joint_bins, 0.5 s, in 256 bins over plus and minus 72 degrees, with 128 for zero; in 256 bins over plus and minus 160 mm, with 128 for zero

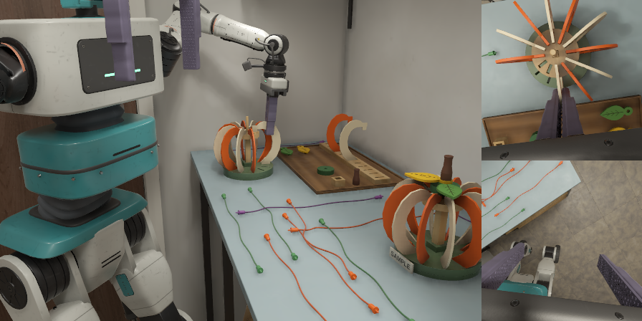R joints 152 34 -123 93 -42 97 -133, 397 -191 404, 0 0 -100, 0 -100 0, 128. L joints 53 120 -69 114 -75 77 -145, 209 550 130, -7 -5 -100, -65 76 1, 3. Torso joints 357. Base. Camera 770 -661 459, -46 84 -30, 88 47 -2

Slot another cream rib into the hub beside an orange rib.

128 128 128 128 128 128 128 255 128 128 126 128 127 126 128 1 128 128 128 128
